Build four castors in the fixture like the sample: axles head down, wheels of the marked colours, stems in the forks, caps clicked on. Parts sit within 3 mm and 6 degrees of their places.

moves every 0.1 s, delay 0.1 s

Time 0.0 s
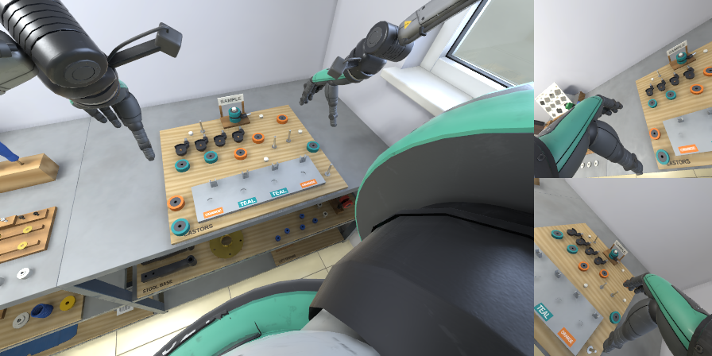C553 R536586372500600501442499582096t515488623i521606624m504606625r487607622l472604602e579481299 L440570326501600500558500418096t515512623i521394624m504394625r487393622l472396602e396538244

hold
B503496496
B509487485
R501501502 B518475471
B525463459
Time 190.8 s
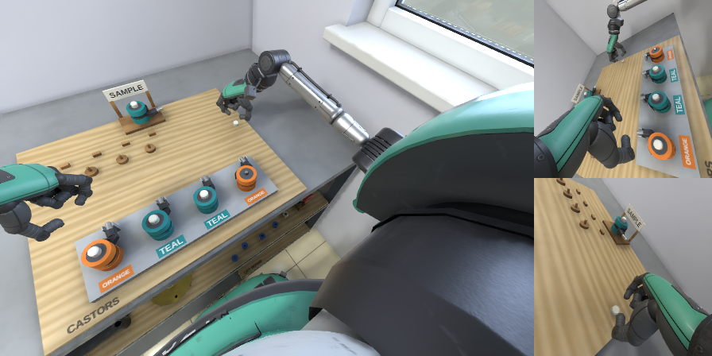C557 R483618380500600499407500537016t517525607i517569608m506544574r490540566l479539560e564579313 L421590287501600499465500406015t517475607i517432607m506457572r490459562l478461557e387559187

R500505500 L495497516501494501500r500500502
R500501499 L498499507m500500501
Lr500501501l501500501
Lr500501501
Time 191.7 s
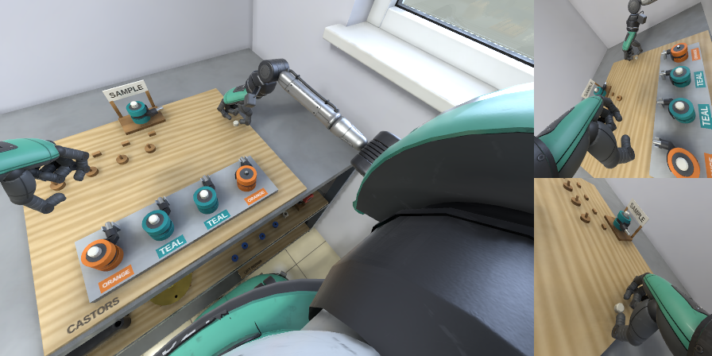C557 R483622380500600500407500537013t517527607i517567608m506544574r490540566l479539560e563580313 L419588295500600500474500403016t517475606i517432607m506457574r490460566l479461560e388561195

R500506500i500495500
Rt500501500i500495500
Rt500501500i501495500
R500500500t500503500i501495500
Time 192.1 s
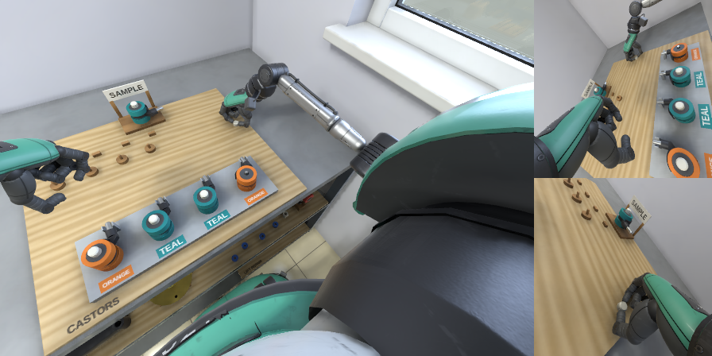C557 R483624380500600500407500537007t518530607i518562608m507544574r490540566l479539560e563581312 L419588295500600500474500403016t517475606i517432607m506457574r490460566l479461560e388561195

Rt500500499i500499499
Rt500502498i500497498m500500499r500500499l500500499
Rt500504497i500496497m500500497r500500497l501500497
R500496499
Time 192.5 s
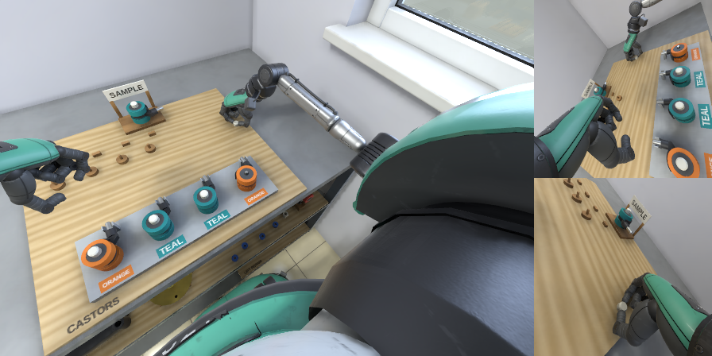C557 R483624380500600500407500537006t518530606i518559608m507544574r490540566l479539559e563581312 L419588295500600500474500403016t517475606i517432607m506457574r490460566l479461560e388561195

R501490498t500504499i501495498m500500497r500500497
R502480491500497500500m500500497r500500497l501500497
R503472481500494500500m500500497
R506471469500490500500m500500497r500500497
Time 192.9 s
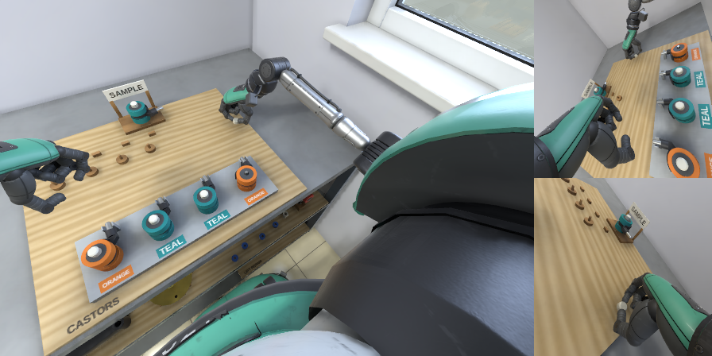C557 R484620379500600500406500535005t518532606i518560608m507544570r490540562l479539556e565580312 L419588295500600500474500403016t517475606i517432607m506457574r490460566l479461560e388561194

R508474458500486500500m500500497r500501497l500500498
R510479453499484500500
R510484450499484500500m500500497r500501497l500501498
R510488449499484500500
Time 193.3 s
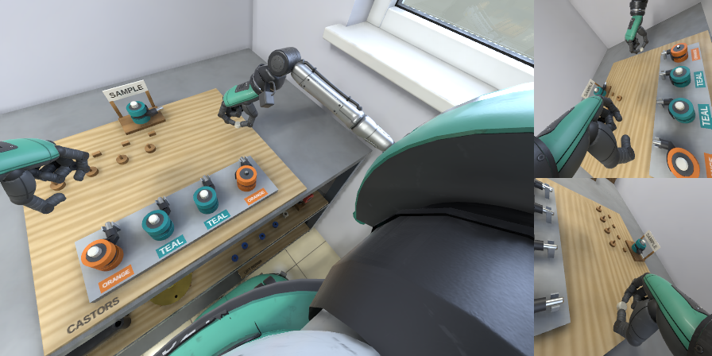C557 R487608360500600501401500515005t518532607i518560608m507544566r490541558l479539553e575578310 L419588295500600500474500403016t517475606i517432607m506457574r490460566l479461560e388561195

R510491448499483499500e522497487
R510494448499483499500m500501498r499501499l500501499
R510497448499483500500
R509498452499484500500
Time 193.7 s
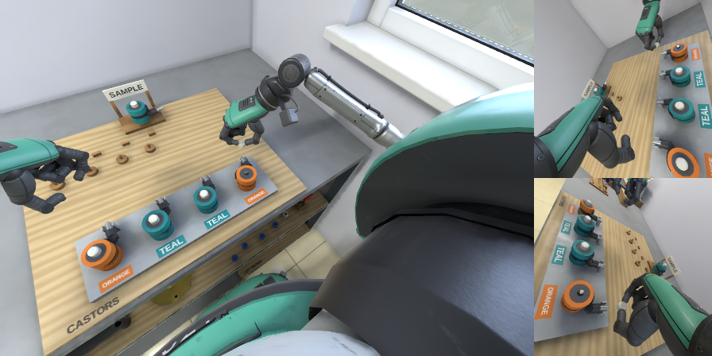C557 R491605341500600501400500494005t518532607i518560608m507544564r490541557l479540552e585576304 L419588295500600500474500403016t517475606i517432607m506457574r490460566l479461560e388561195

R508499459499486500500r500502499l500501499
R506501472499490500500
R504502483499494500500
R502502492
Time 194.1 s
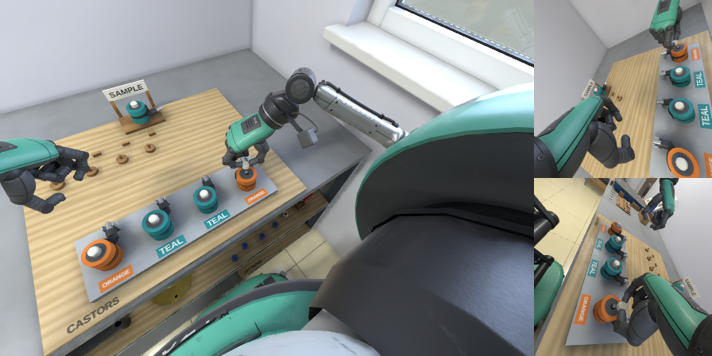C557 R494605324500600501403500474005t518532607i518560608m507545563r490543556l478542551e591573300 L419588295500600500474500403016t517475606i517432607m506457574r490460566l479461560e387561195

R500502497
hold
hold
hold
hold
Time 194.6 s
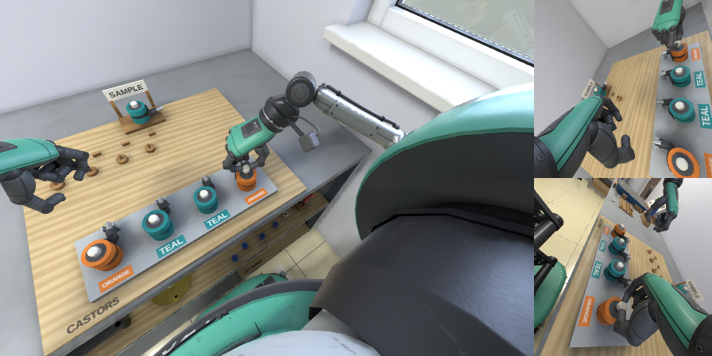C557 R494605322500600500404500473005t518532607i518560608m507545563r490543556l478542551e592573299 L419588295500600500474500403016t517475606i517432607m506457574r490460566l479461560e388561195

hold
R500501500
R501502500
R501503500
R500504500
R500505500
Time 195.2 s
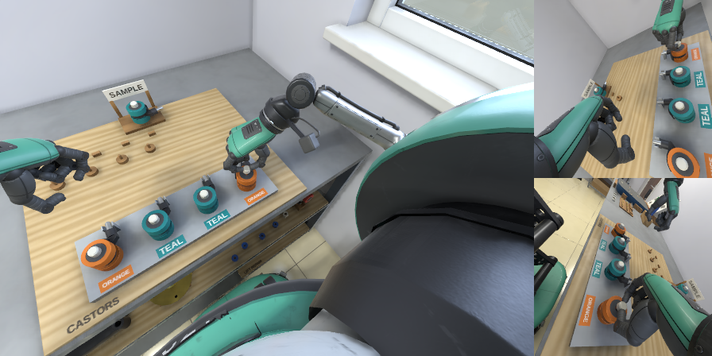C557 R495606322500600500404500473005t518532607i518560608m507545563r490543556l478542551e592573299 L419588295500600500474500403016t517475606i517432607m506457574r490460566l479461560e388561195

R500505500
R500504500
hold
R500501500
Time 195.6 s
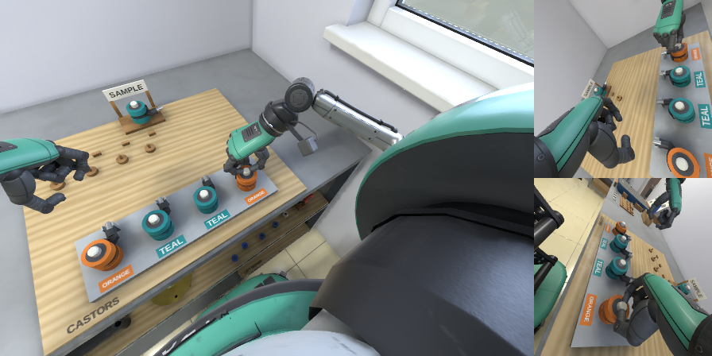C557 R495608322500600500404500473005t518532606i518560608m507545563r490543556l478542551e592574298 L419588295500600500474500403016t517475606i517432607m506457574r490460566l479461560e388561195

hold
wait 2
Rt500502499i500497499
R500500500t501500500i500499500
R500499500t500499500i500501500
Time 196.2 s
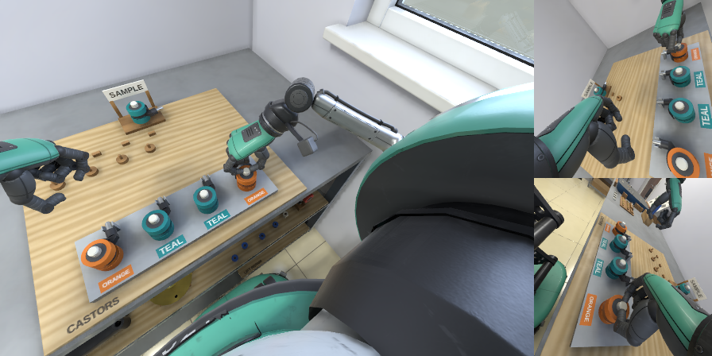C557 R495608323500600500404500473005t518532606i518560608m507545563r490543556l478542551e592574298 L419588295500600500474500403016t517475606i517432607m506457574r490460566l479461560e387561195

R500498500t500498501i500502500
R500497500t500497501i500502499
R500495500t500497501i500502500
R500494499t500499499i500503500m500499502r500499501l500499501
